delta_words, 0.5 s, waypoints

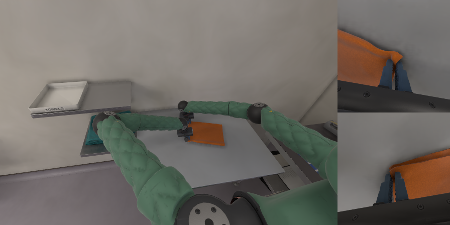R 190 946 923, 32 94 13, 94 -31 -13, 8. L 163 946 752, 33 93 17, -94 31 13, 8. Base. Camera 966, 1 67 74, 100 -2 0

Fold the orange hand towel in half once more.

R right 27 up 36 near 2 tipaway 1 tipleft 3 close 6 L right 26 up 37 near 4 tipleft 3 close 3 B500500500
